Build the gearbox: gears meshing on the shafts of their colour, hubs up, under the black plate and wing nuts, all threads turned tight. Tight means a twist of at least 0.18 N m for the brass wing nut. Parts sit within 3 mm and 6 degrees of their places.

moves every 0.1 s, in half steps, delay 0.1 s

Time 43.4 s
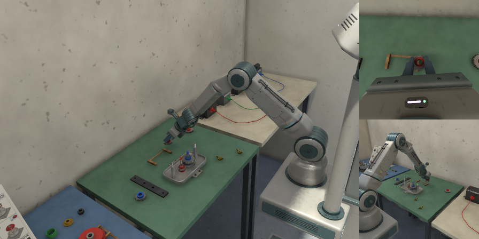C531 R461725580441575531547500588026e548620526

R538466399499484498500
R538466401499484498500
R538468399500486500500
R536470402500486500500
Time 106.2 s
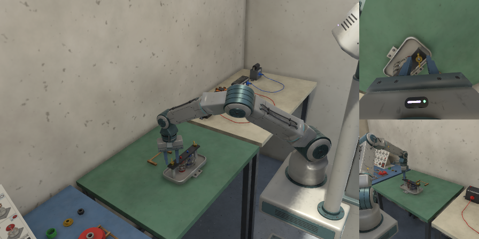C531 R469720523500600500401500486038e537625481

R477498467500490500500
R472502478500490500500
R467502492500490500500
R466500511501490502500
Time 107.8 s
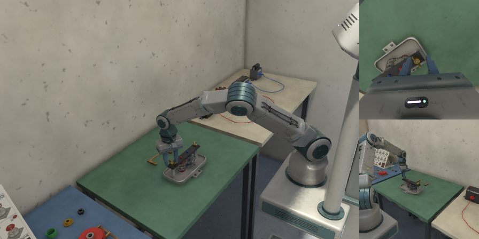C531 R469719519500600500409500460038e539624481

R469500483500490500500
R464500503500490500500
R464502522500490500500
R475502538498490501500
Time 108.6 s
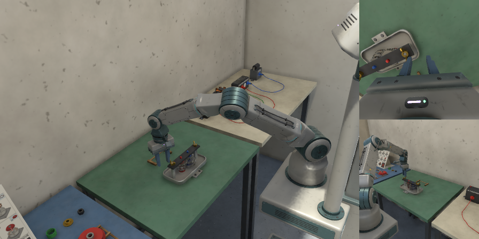C531 R460719523500600500415500447038e534629486

R539500500500490500500
R541498483502490499500
R535498468502490499500
R521500455499490498500
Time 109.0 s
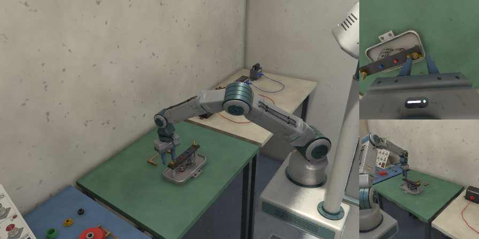C531 R467719524499600500419500441038e537624485

R505500455499490498500
R487500464499490498500
R473500476500490500500
R463500493498490501500
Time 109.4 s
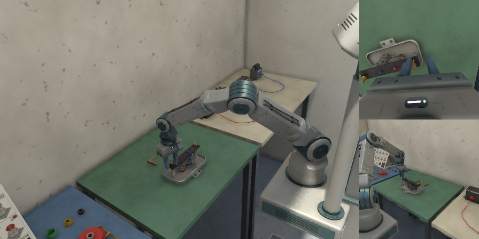C531 R469719516500600501424501435038e540622481

R459502511498490501500
R466502529500490500500
R477500537501490502500
R496500538501490502500
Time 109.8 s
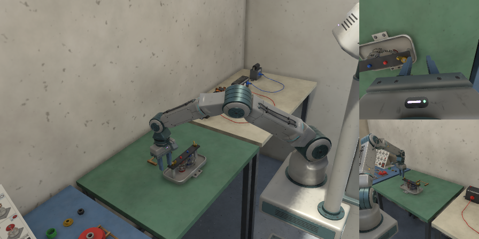C531 R462720517500600500429500430038e535627484

R515500533500490500500
R530500521500490500500
R538500511500490500500
R544500493500490500500
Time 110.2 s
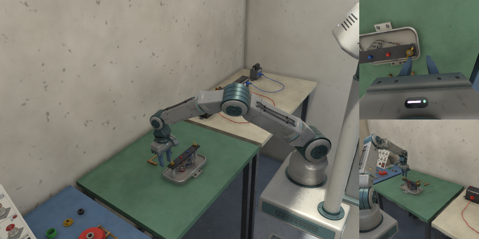C531 R463720523500600500434500425037e536626487

R542500477500490500500e526472479
R531500461499490498500
R514498457500490500500
R494500462500490500500
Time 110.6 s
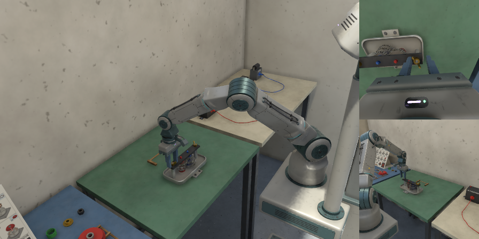C531 R471720519500600500440500420038e540621485

R482500470500490500500
R467500484500490500500
R459500500500490500500
R460502521500490500500
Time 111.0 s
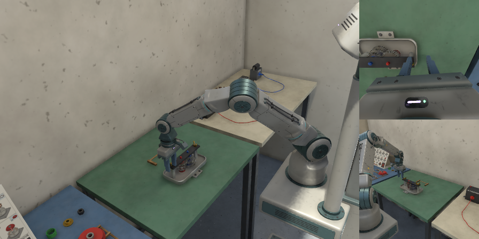C531 R468720513500600500446500416038e540622483

R467500531500490500500
R484500535500490500500
R505500536500490500500
R524500527501490502500
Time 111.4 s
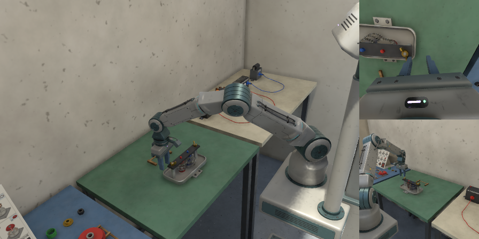C531 R461720518500600500452501412038e535626487

R534500520501490502500
R535500509500492500500
R529500501500494500500
R519500495
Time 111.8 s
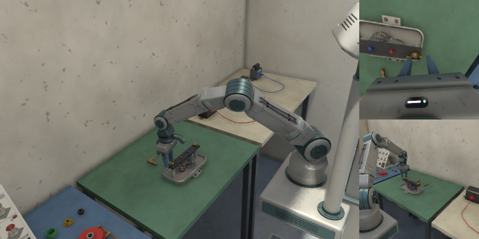C531 R467720522499600500458500409038e538622489

hold
hold
R500500500499500498500
hold
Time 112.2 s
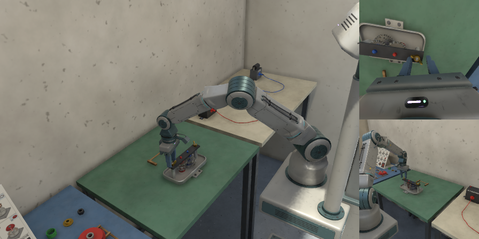C531 R469720522499600500459500409038e540621489

hold
R501504502500500500496
R503508503
R503510505
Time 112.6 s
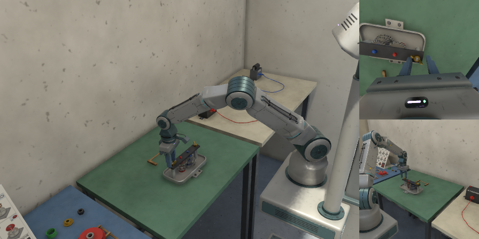C531 R469720522500600500459500409034e539621489

R503508505
R501506504
R501502502
hold
